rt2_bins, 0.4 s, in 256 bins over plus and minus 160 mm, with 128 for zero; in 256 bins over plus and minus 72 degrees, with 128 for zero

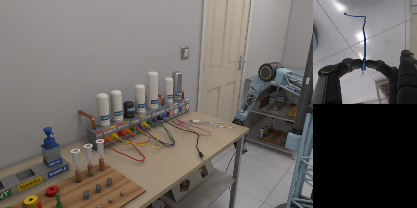R 306 653 436, 21 -4 -98, 44 90 6, 8, tips 0 -18 158, 30 107 171, 0 13 160, -30 94 176. Base. Camera -1349 -71 1415, 67 67 -33, 71 -70 0

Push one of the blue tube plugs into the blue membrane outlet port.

0 128 128 152 128 128 128 255 128 128 128 128 128 128 128 128 128 128 128 128 128 128 128
